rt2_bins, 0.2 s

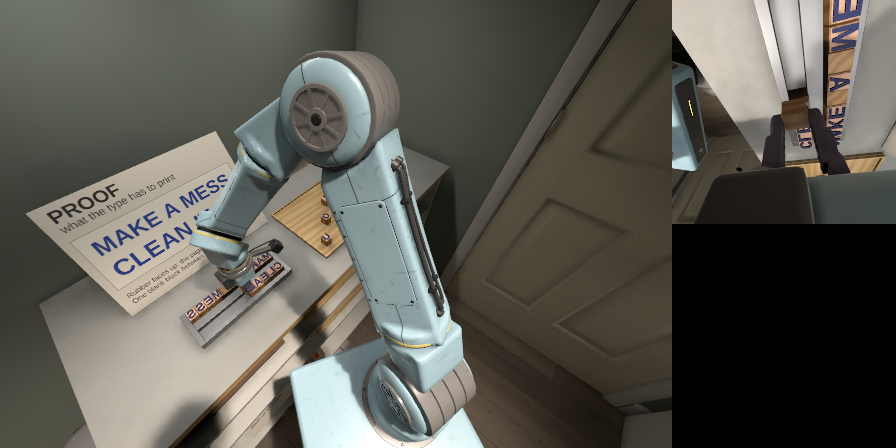R 363 262 83, -1 -1 -100, 86 51 -1, 25. Head -18 49. Camera 14 160 646, 63 -21 -75, -31 -95 0

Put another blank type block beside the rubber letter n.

0 126 139 127 128 128 128 255 128 128
